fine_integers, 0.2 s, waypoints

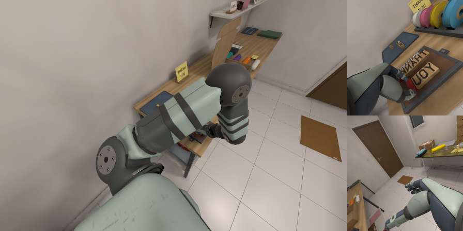R 461 -227 385, 68 66 -33, 61 -75 -24, 81, tips 13 -10 103, 18 89 104, 3 90 105, -11 90 102. L 444 211 36, 16 3 -99, 19 -98 0, 15, tips 12 -20 105, 13 -57 105, 6 -38 52, -8 -37 47. Base. Head 49 51. Camera 104 56 620, 40 47 -78, 76 -65 0
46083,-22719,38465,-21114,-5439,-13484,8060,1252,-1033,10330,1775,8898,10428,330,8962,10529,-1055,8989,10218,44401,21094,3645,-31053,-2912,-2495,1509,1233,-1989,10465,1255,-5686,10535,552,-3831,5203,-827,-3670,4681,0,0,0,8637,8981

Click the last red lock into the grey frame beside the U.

45994,-22675,38481,-21107,-5451,-13504,8060,1251,-1032,10330,1776,8896,10428,329,8961,10529,-1056,8988,10219,44447,21149,4002,-30999,-2993,-2530,41,1451,-4077,9840,1533,-4158,10034,552,-3831,5293,-824,-3672,4649,13,-32,-3,8555,8956
